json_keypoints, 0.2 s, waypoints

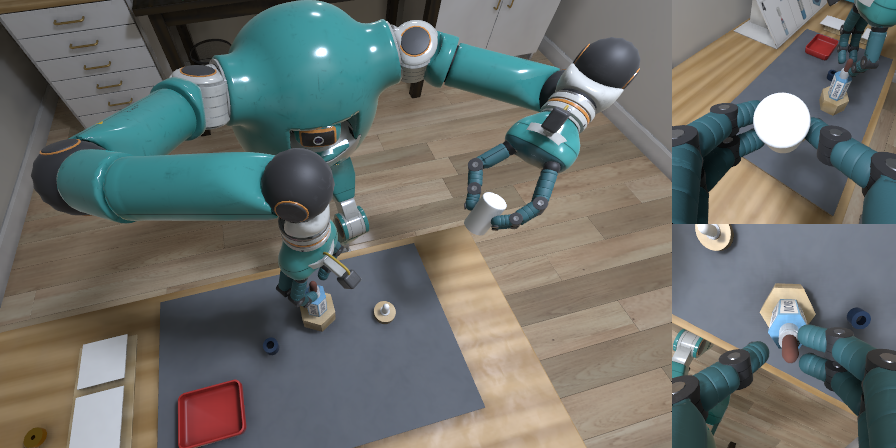R 520 -146 989, 1 0 -100, 48 -88 0, 20, tips 0 -19 144, 12 18 146, -12 18 146. L 551 102 1096, 35 -79 -51, -92 -40 0, 25, tips 0 21 145, 12 -21 146, -12 -21 146. Base. Camera 744 -187 1496, -52 18 -84, 35 94 -1
{"right": {"points": [519.1, -146.1, 1108.5, 510.1, -127.9, 988.5, 529.4, -163.3, 988.5], "thumb": [0.0, -19.4, 144.5], "index": [11.5, 17.7, 146.1], "middle": [-11.5, 18.4, 145.8]}, "left": {"points": [509.6, 196.7, 1157.3, 530.6, 93.2, 1096.0, 571.7, 111.2, 1096.2], "thumb": [0.0, 21.3, 144.5], "index": [11.5, -20.6, 146.4], "middle": [-11.5, -20.7, 146.4]}, "base": [0.0, 0.0, 0.000]}

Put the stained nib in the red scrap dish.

{"right": {"points": [519.4, -145.1, 1109.5, 511.2, -129.8, 989.4, 528.4, -161.3, 989.6], "thumb": [0.0, -17.4, 145.5], "index": [11.5, 14.0, 146.9], "middle": [-11.5, 15.6, 146.6]}, "left": {"points": [509.6, 196.3, 1156.7, 537.4, 95.8, 1095.4, 564.9, 107.8, 1095.5], "thumb": [0.0, -1.9, 134.5], "index": [11.5, 1.1, 137.6], "middle": [-11.5, -1.6, 139.2]}, "base": [-0.8, 0.1, 0.000]}
